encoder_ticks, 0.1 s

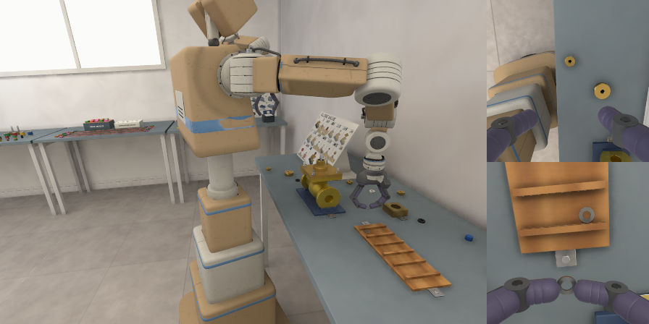R joints 88 39 -121 85 -58 1 -22, 403 -350 63, 0 0 -100, -93 37 0, 10, tips 0 -14 130, 0 12 131. L joints 132 36 -116 123 -72 27 -18, 326 249 316, 0 0 -100, 97 -23 0, 50, tips 0 33 146, 0 -33 147. Torso joints 637. Base. Camera -219 -879 504, 32 89 -34, 93 -36 -5
3049,2496,670,3012,1393,2058,1798,10,0,-14,130,0,12,131,3546,2452,730,3450,1233,2359,1838,50,0,33,146,0,-33,147,637,0,0,2048

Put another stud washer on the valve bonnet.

3108,2457,678,3087,1349,2066,1889,0,0,-9,127,0,4,127,3546,2453,730,3451,1233,2357,1838,50,0,33,146,0,-33,147,637,0,0,2048
